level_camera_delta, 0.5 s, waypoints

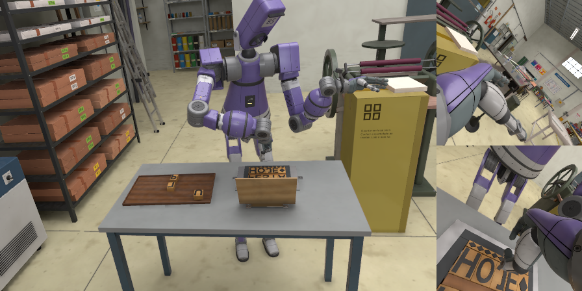R 155 744 1441, 2 100 -1, 20 1 98, 12, tips 18 28 107, 18 66 108, 6 44 71, -10 39 63. L 668 433 1424, 77 14 -62, -63 6 -77, 96, tips 15 12 123, 21 -106 124, 4 -106 125, -13 -107 122. Base. Camera 820, -4 42 91, 100 9 0

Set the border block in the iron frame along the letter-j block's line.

R465458537501500500514t498489500i498511500m500500503r500500502 L500500500 B500500500
